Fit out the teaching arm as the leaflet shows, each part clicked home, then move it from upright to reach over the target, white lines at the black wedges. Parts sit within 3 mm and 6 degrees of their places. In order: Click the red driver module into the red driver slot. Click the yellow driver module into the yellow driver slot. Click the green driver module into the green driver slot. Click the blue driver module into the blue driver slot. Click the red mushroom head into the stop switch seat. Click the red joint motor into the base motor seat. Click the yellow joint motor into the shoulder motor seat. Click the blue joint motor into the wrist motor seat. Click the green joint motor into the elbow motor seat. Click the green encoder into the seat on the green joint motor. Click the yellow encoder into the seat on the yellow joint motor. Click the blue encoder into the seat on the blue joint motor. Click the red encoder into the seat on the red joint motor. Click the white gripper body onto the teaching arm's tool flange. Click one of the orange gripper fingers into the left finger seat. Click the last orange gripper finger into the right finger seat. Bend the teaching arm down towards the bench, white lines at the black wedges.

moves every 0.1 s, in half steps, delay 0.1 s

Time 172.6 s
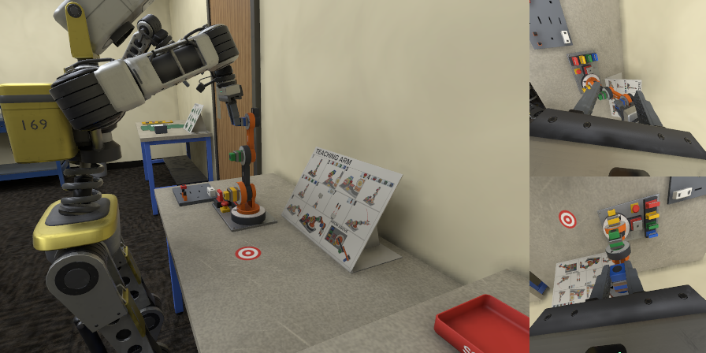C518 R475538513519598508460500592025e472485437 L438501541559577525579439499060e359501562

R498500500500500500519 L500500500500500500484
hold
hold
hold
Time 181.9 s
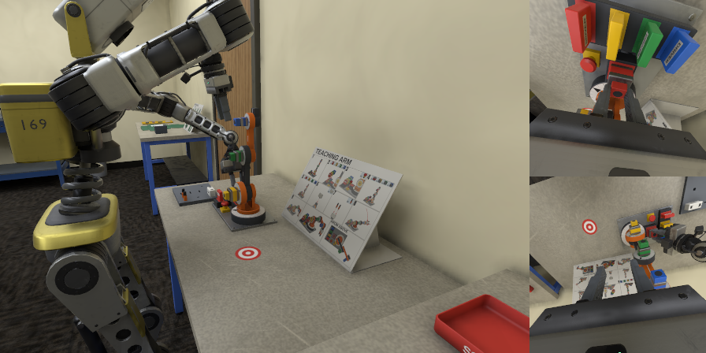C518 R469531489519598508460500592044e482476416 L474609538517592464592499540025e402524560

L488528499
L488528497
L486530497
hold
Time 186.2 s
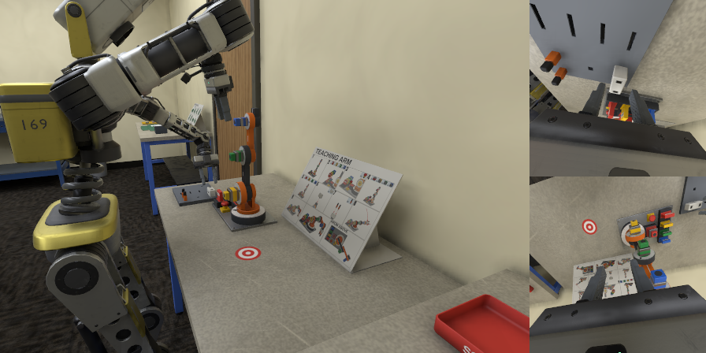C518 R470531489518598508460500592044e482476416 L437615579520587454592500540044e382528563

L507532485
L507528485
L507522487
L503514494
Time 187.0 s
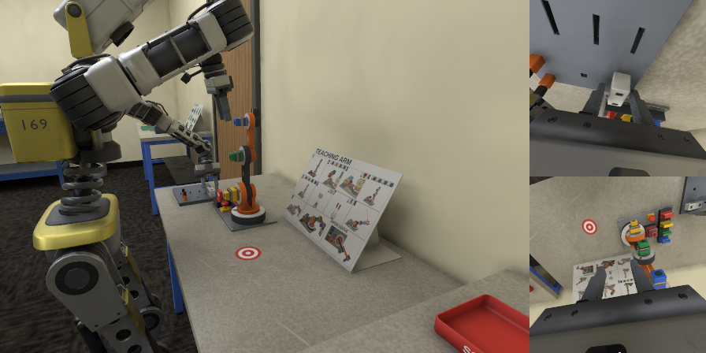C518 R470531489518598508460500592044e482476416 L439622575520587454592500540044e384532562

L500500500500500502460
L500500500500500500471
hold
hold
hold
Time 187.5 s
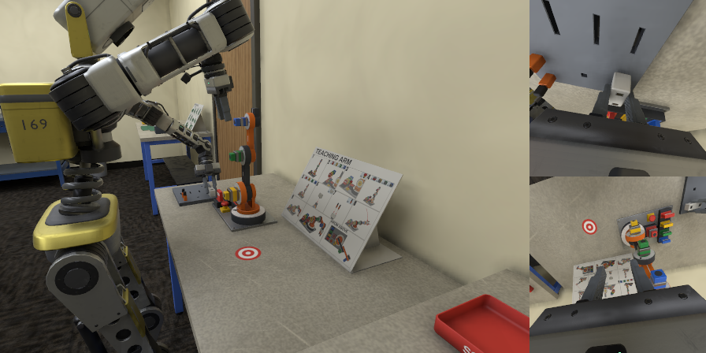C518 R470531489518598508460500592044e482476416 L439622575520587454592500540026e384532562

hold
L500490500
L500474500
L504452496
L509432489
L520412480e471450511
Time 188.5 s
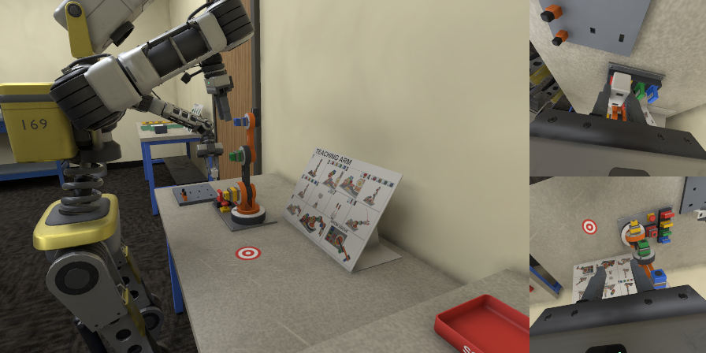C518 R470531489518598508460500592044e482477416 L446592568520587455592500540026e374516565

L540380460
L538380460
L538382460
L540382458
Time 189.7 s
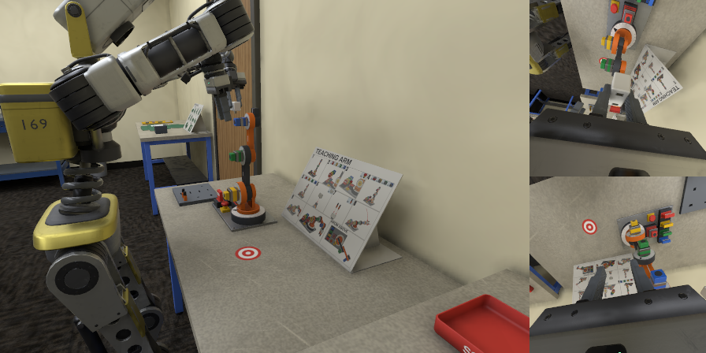C518 R470531489518598508460500592044e482476416 L477521535520587455592500540026e400494560

L573442422498500498500
L558466438
L538498460
L520514482
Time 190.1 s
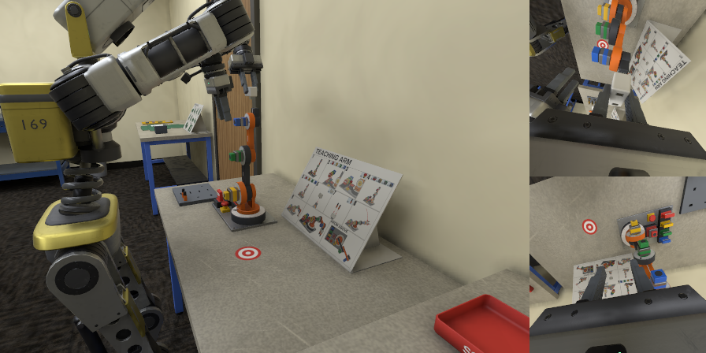C518 R470531489518598508460500592044e482476416 L491512520520587454592500540026e413489553

hold
hold
hold
hold
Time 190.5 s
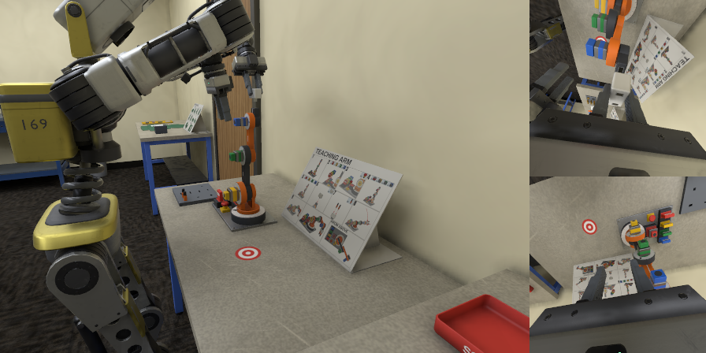C518 R470531489518598508460500592044e482476416 L492513519520586454592500540026e414490553

L500504500
L500508500
L500512500
L500510500
L500510500
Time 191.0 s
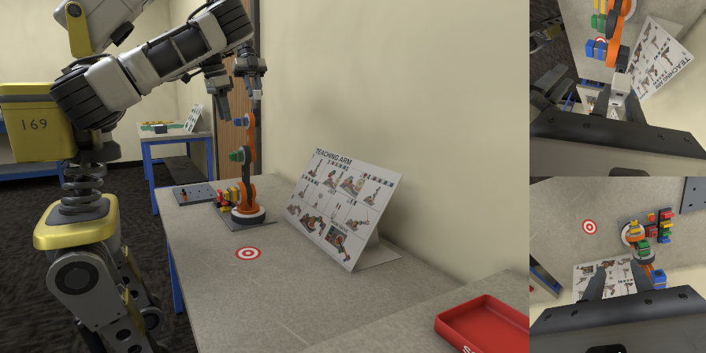C518 R470531489518598508460500592044e482476416 L493515519520586454592500540026e414491553

L500510500
L500512500
L500510500
L500510500
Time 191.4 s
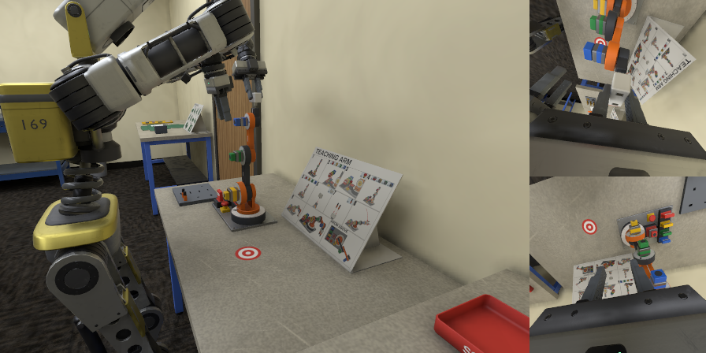C518 R470531489518598508460500592044e482476416 L493517519520586454592500540026e413492554

L498510500
L498510500
L500510500
L502510500
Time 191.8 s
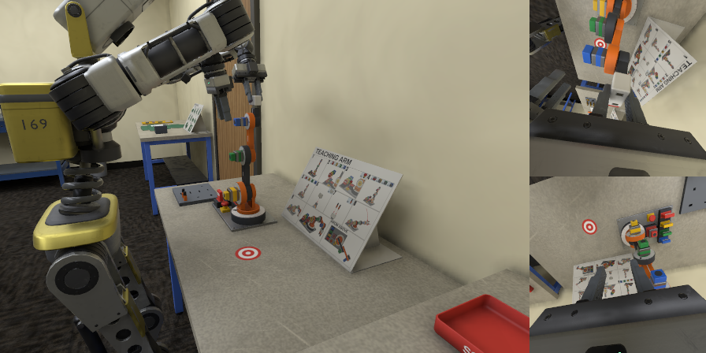C518 R470531489518598508460500592044e482476416 L492520519520586454592500540026e413493554

L500510500
L500510500
L500510500502500502500
L500514502
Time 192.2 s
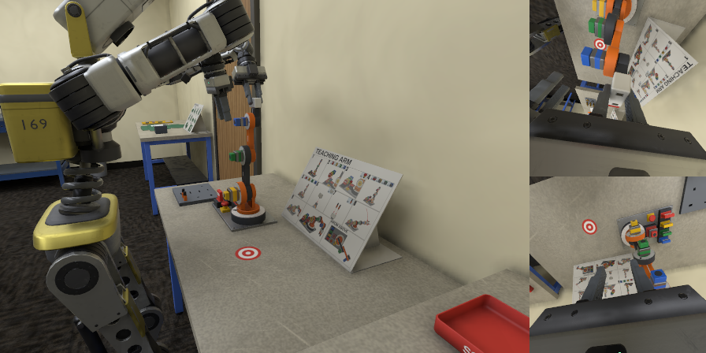C518 R469531489518598508460500592044e482476416 L492521519521586454592500540026e413493554

L500518502
L500522502500500504500
L500526502
L498532502503502506500
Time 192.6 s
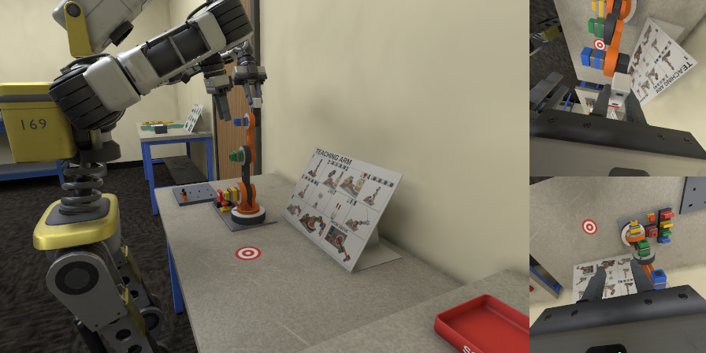C518 R469531489519598508460500592044e482476416 L492521519520586454592500540026e413493554

L500532502
L500534502
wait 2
L500512500502500502500e498496500
L500496500500500500500e492492501
L500492500500500498500
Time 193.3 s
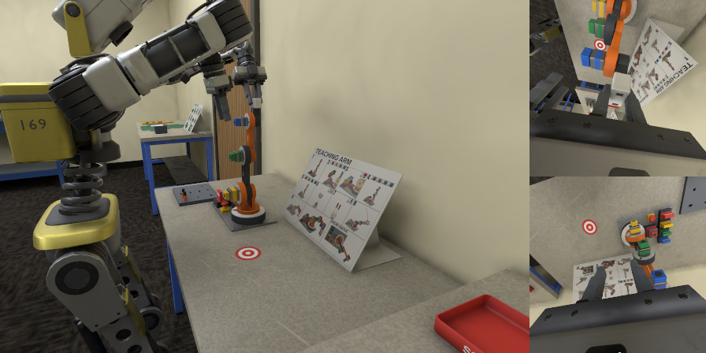C518 R469531489518598508460500592044e482476416 L492521519520586454592500540026e412493554

L500490500
hold
hold
L500498500500500500500
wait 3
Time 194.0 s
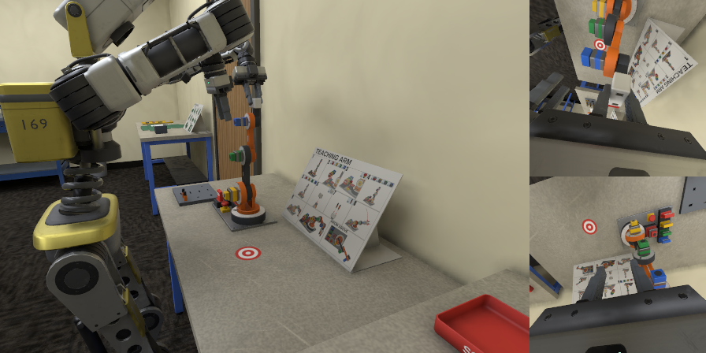C518 R470531489518598508460500592044e482476416 L492521519520586454592500540026e412492554

L500500500
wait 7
L500500500500500500518
hold
hold
hold
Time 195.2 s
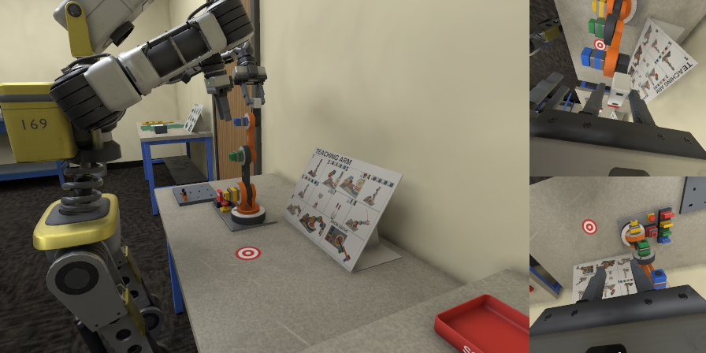C518 R470531489518598508460500592044e482476416 L492521519520586454592500540044e412492554

L498498502
L489474515
L475450531500500498500
L444454548
L418480560
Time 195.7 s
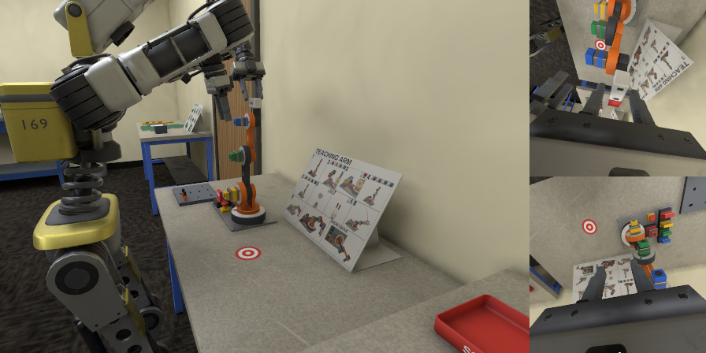C518 R470531489518598508460500592044e482476416 L489514523521586454592499540044e407491556

L406520564
L407554559
L413576555
L417584552
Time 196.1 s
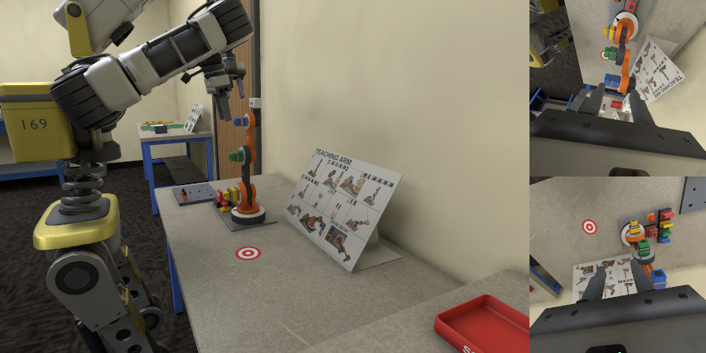C518 R470531489518598508460500592044e482476416 L469521537521586454591499540044e386498564

L419586552
L419586552
L419588550
L421588550500500502500
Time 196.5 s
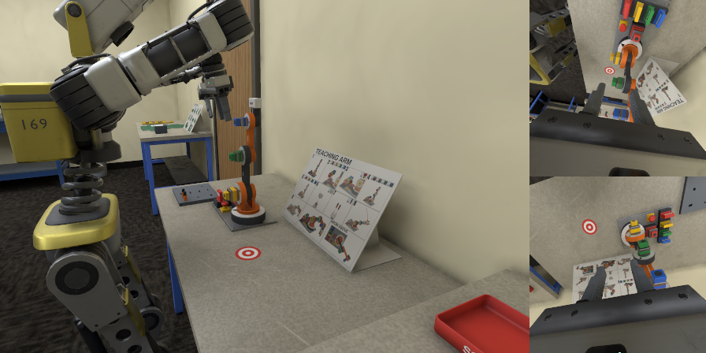C518 R470531489518598508460500592044e482476416 L451539548521586454592499540044e367507565

L421588552
L421588552
L421588550
L423590550
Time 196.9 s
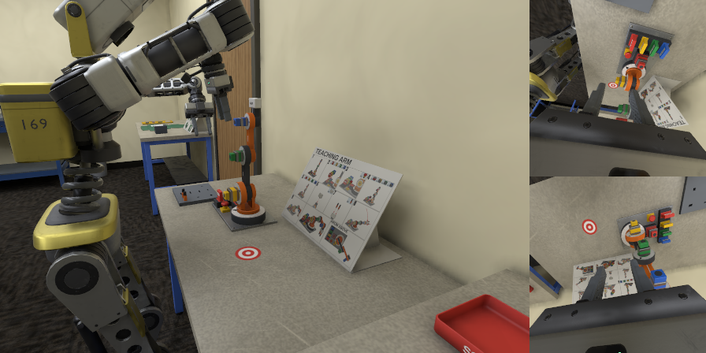C518 R470531489518598508460500592044e482476416 L434558559521586454592500540044e353510561

L426594547
L430598545
L436602541
L443606536
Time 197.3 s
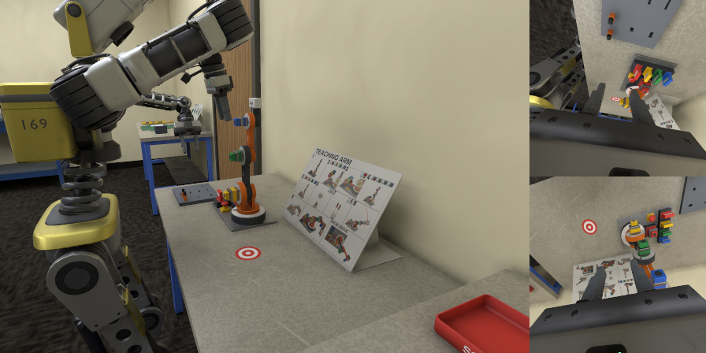C518 R470531489518598508460500592044e482476416 L418579569520586453592500540044e348511559

L451612531
L456612526
L467598515
L482578502
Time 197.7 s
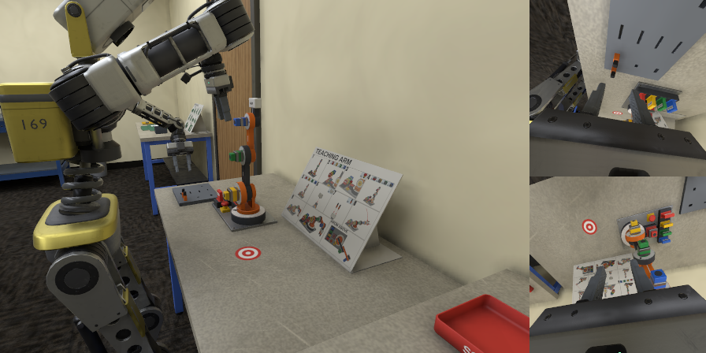C518 R470531489518598508460500592044e482476416 L408603575520586453592500540044e354514561

L494544497
L500516498502500502500
hold
L500498500
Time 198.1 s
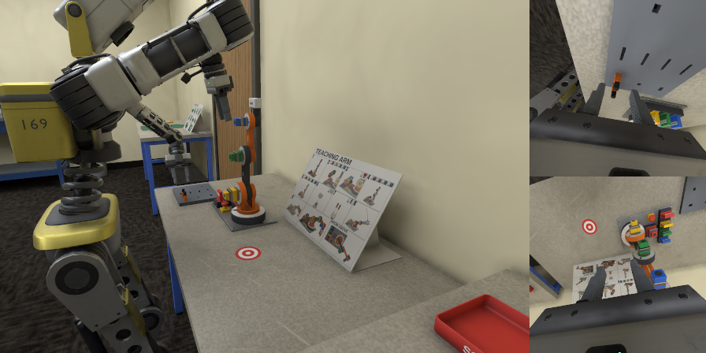C518 R470531489518598508460500592044e482476416 L407611574520587454592500540044e357516562

hold
hold
L503518490
L506536481
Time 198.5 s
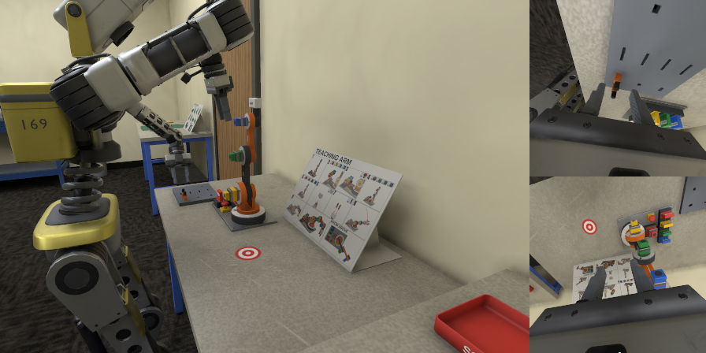C518 R470531489518598508460500592044e482476416 L407611574520587454592500540044e357516562

L510542477
L510540479
L506534481
L505524485
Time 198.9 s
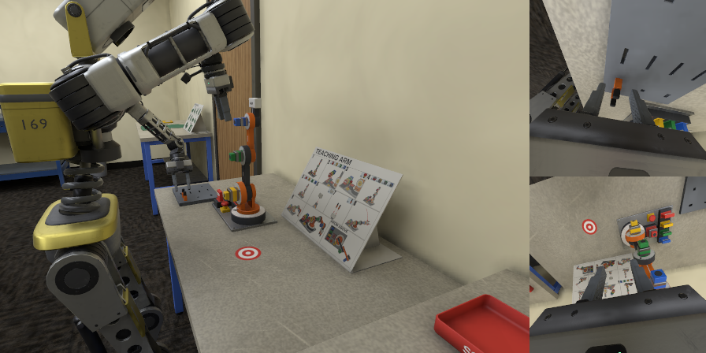C518 R470531489518598508460500592044e482476416 L408620570519587454592501540044e361519563

L503514492
hold
hold
hold
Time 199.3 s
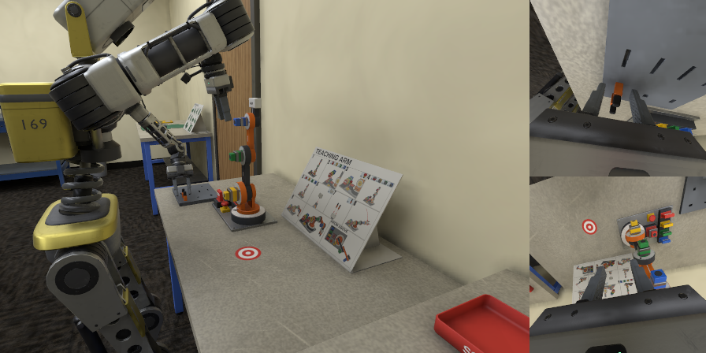C518 R470531489518598508460500592044e482476416 L409622568520587454592500540044e362520563

L500498500500500498460
L500500500500500498460
L500500500500500500460
L500500500500500500487
hold
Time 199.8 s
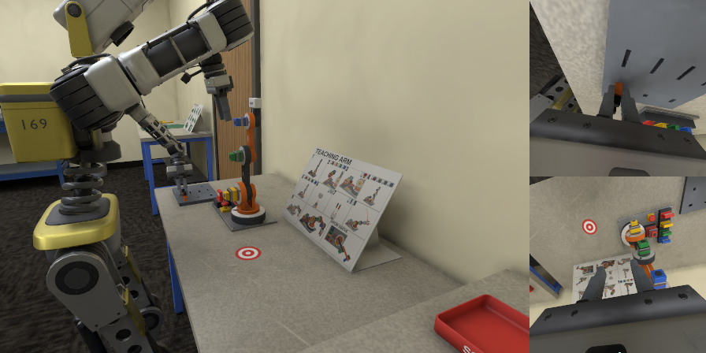C518 R470531489518598508460500592044e482476416 L409622568520587454592500540013e362520563

hold
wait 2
L500490500
L500474500
L501454494
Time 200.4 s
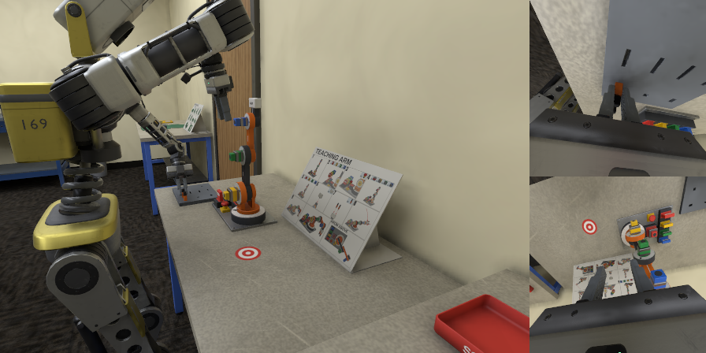C518 R470531489518598508460500592044e482476416 L409621568520586454592500540013e360519563

L506436483
L515418466
L525404447
L538396436
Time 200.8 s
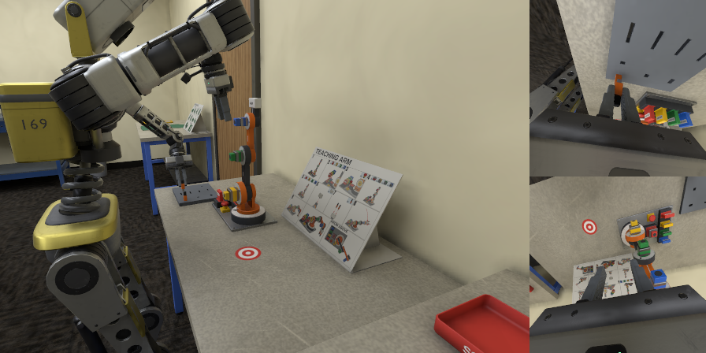C518 R470531489518598508460500592044e482476416 L411606563520587455592499540013e349512560

L552394439
L563398444
L571400449
L575402450
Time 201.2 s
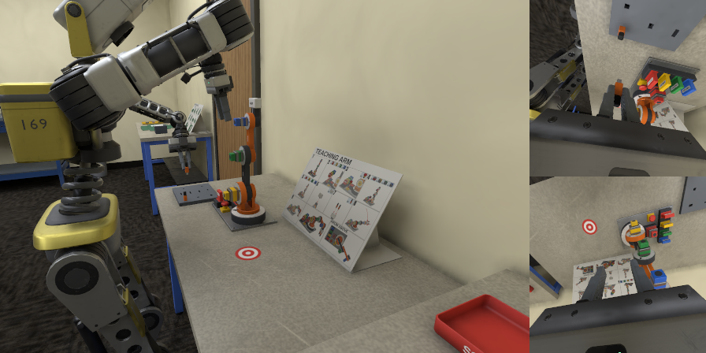C518 R470531489518598508460500592044e482476416 L423583550520587455592499540013e347510559

L576402452
L578402452
L578402452
Re500500500 L576402452e576490521
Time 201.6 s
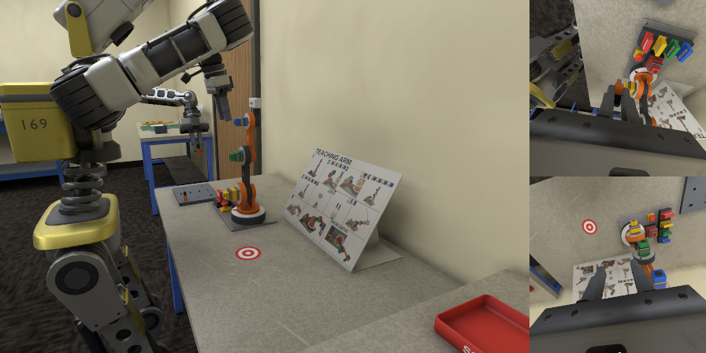C518 R470531489518598508460500592044e482476416 L439562540520587455592500540013e358511563

L576402452500500500500e584480516
L578400452
L578402452
L578404454
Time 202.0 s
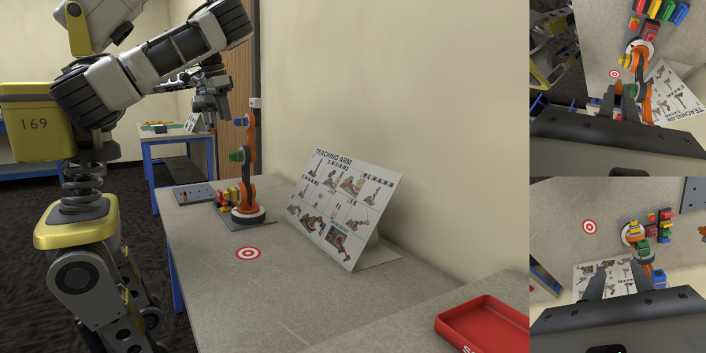C518 R470531489519598508460500592044e482476416 L456541530520587455592500540013e377506565

L580404456
L584406460
L589408465
L594416471500500500500e598448456
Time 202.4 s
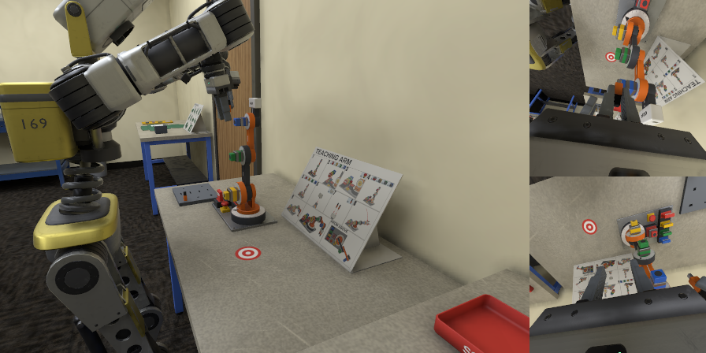C518 R470531489518598508460500592044e482476416 L473520521520587455592500540013e400497561

L596426476e597446444
L581452484
L555490491
L530512497
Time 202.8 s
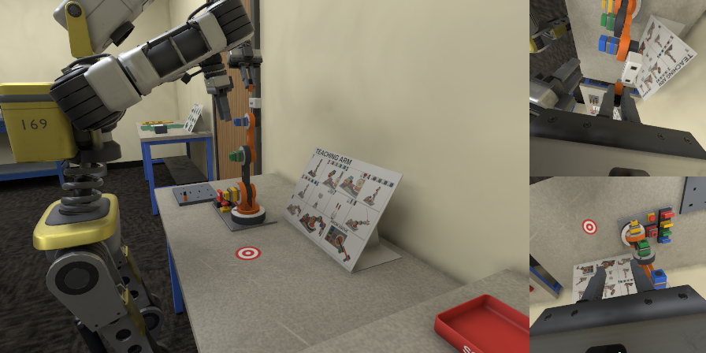C518 R470531489518598508460500592044e482476416 L491507516519587455592500540013e417489551

L510512501
hold
hold
hold
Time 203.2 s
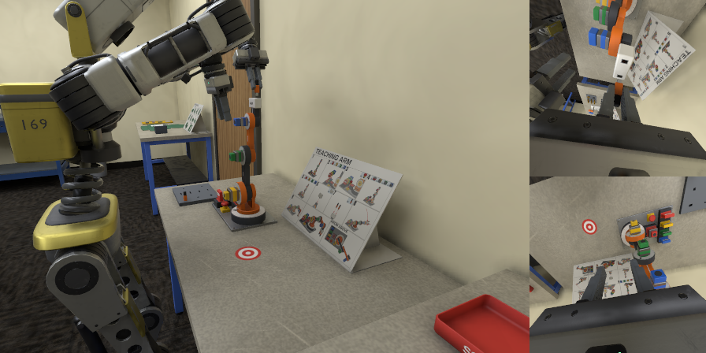C518 R470531489518598508460500592044e482476416 L494508516520587455592500540013e418490550

L500502500
L500506500
L498510500
L498512500
L500512500
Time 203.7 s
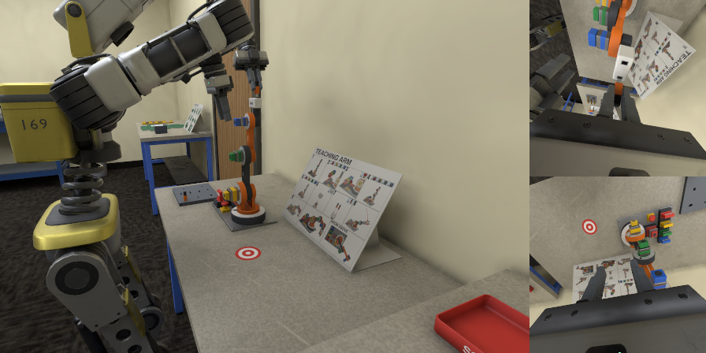C518 R470531489518598508460500592044e482476416 L494510516520587455592500540013e417491551

L500510500
L500510500
L500510500
L500510500
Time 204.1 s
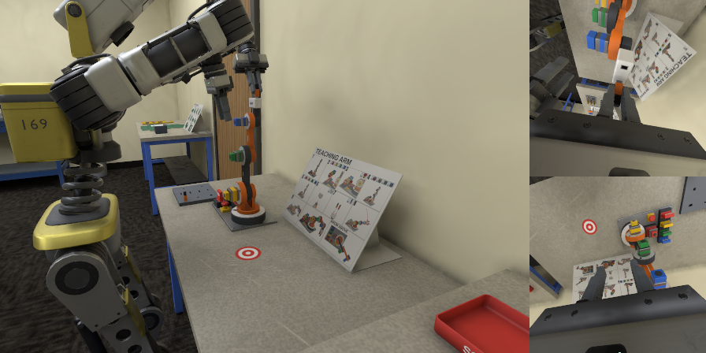C518 R470531489518598508460500592044e482476416 L494512516520587455592500540013e417492551

L500510500
L500512500502500502500
L500516502
L500520502502500504500
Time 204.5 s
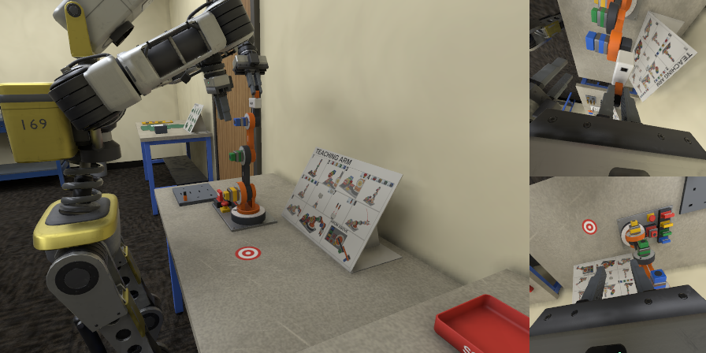C518 R469531489518598508460500592044e482476416 L494513516521587455592499540013e416492552

L500526502
L500530502503500506500
L498532502
L498534502
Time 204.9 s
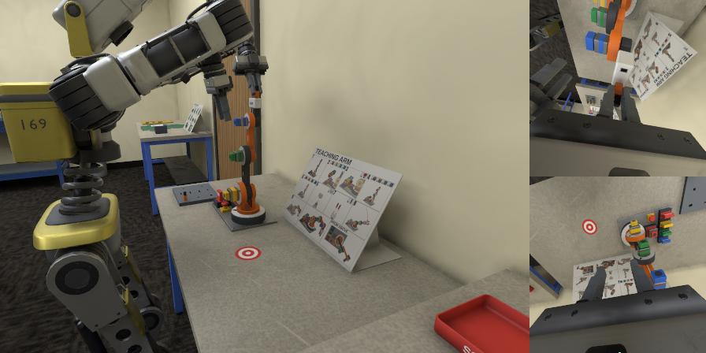C518 R469531489519598508460500592044e482476416 L494513516521587454592499540013e416492552

L498534502505500508500
hold
hold
L498534504
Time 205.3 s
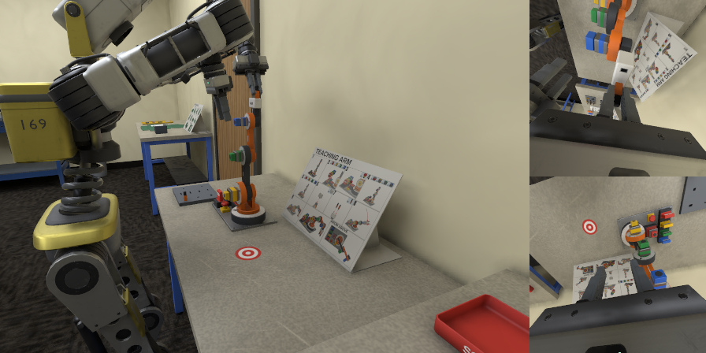C518 R469531489519598508460500592044e482476416 L494513516521587455591499540013e417492552

L498522502502500504500
L500504502500500500500
L500494500
L500492500500500498500
hold
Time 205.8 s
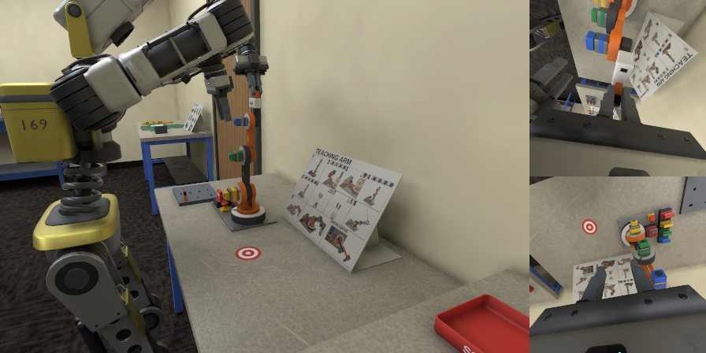C518 R470531489518598508460500592044e482476416 L494513516520587455592500540013e416492552

hold
hold
L500500500500500500500
hold
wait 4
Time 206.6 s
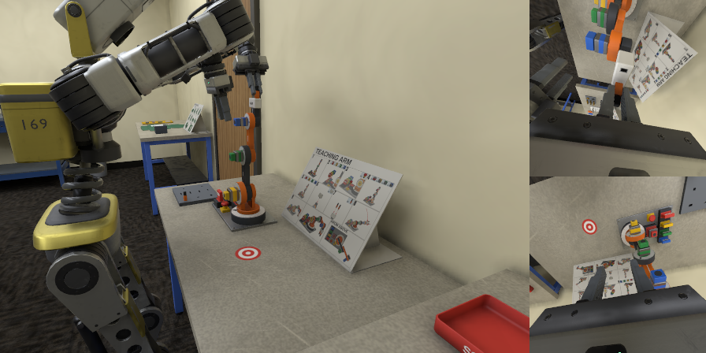C518 R470531489518598508460500592044e482476416 L494513516520587455592499540013e417492552

hold
hold
L500500500500500500519
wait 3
L496496504
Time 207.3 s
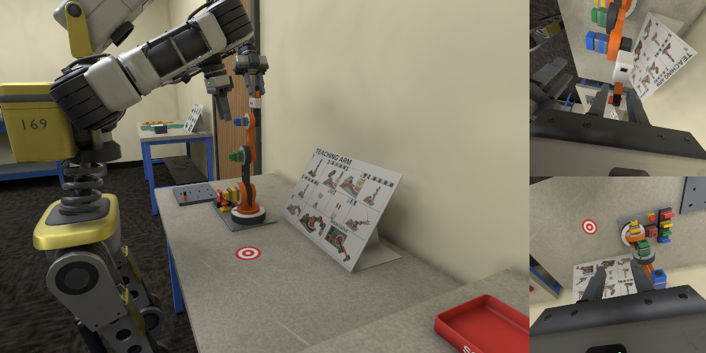C518 R470531489518598508460500592044e482476416 L494513516521587455592499540032e417492552

L484478518500500498500
L465466536
L435488553
L412520561
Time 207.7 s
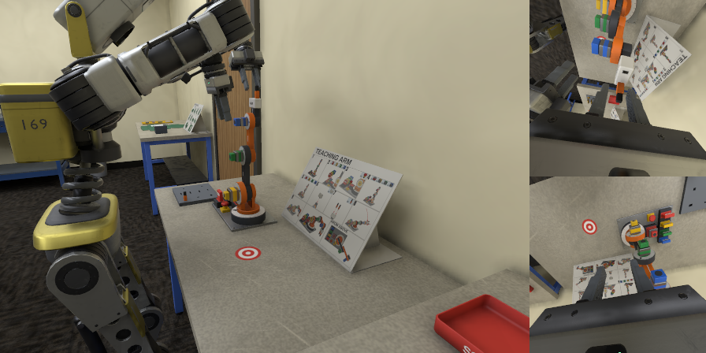C518 R470531489518598508460500592044e482476416 L486509522521587455592498540032e409492556

L400542562
L397550560
L399558556
L403566556
